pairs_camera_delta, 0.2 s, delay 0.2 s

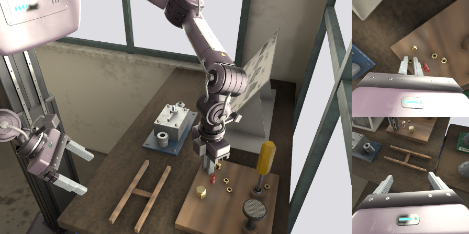R -222 133 702, 68 55 48, 9 60 -80, 98. L 91 144 829, 0 80 60, 51 52 -69, 13. Base. Camera 1463, 0 -80 -60

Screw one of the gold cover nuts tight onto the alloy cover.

R: position x=+0 y=+0 z=+0 | L: position x=-1 y=-7 z=-5 grip=-4
